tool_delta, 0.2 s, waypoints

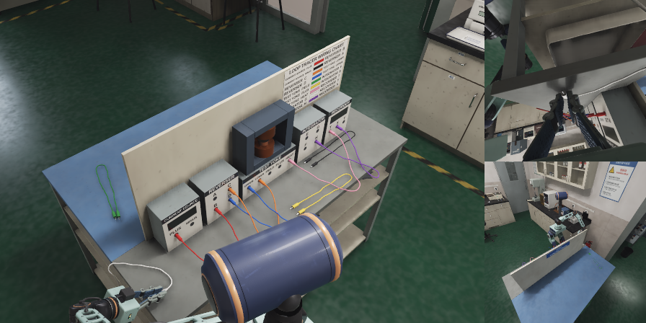R -272 1251 658, 57 60 57, -71 0 71, 11. Base. Camera 2096, 0 70 71, 100 0 0

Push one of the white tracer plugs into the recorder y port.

R504500502500501500489
